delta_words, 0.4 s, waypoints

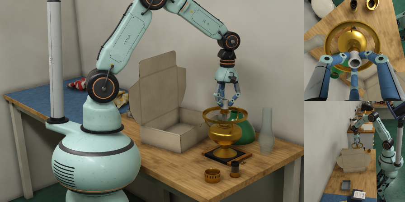R 265 573 1684, -6 100 -5, -92 -4 39, 25, tips 0 -20 146, 18 10 146, -18 10 146. Base. Camera 1592, -2 31 95, 100 5 0

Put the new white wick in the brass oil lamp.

R down 12 close 15t500508497i491495495m510494495 B500500500
